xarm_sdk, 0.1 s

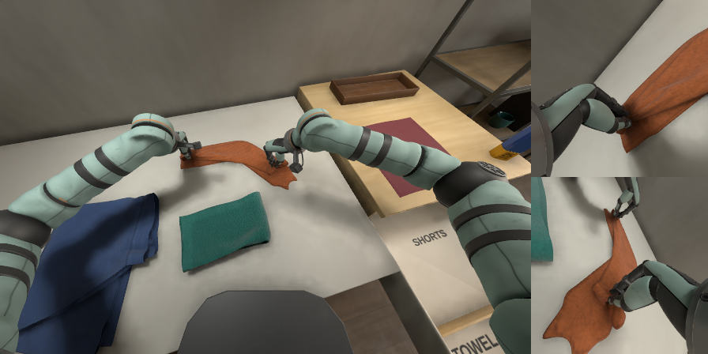R 548 -25 787, -1 0 -100, 58 82 -1, 0, tips 13 30 104, 18 40 105, 3 38 105. L 585 252 787, 0 0 -100, -97 -26 0, 0, tips 12 -30 105, 18 -42 106, 5 -41 106. Base. Head 0 42. Camera 213 1 1233, 54 0 -84, 0 -100 0
right.set_servo_cartesian([547.7, -25.3, 787.0, -179.7, -0.2, 144.8])
right.set_gripper_position(0)
right.move_thumb(12.6, 30.1, 104.4)
right.move_index(17.8, 40.2, 104.9)
right.move_middle(3.2, 38.4, 105.3)
left.set_servo_cartesian([585.1, 251.7, 786.6, 180.0, -0.1, -74.8])
left.set_gripper_position(0)
left.move_thumb(12.4, -29.8, 105.1)
left.move_index(18.2, -42.1, 105.5)
left.move_middle(4.5, -41.5, 105.8)
base.move(0.0, 0.0, 0.0)
head.move(-0.1, 41.9)

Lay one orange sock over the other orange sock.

right.set_servo_cartesian([541.7, -27.0, 786.5, -179.7, -0.2, 144.8])
right.move_thumb(16.5, 61.3, 88.5)
right.move_index(15.0, 20.2, 93.8)
right.move_middle(4.8, 28.4, 99.1)
left.set_servo_cartesian([586.1, 250.1, 786.8, 180.0, 0.0, -74.8])
left.move_thumb(17.2, -63.2, 87.5)
left.move_index(14.9, -19.8, 93.5)
left.move_middle(4.1, -29.9, 98.5)
base.move(0.0, -0.1, 0.0)
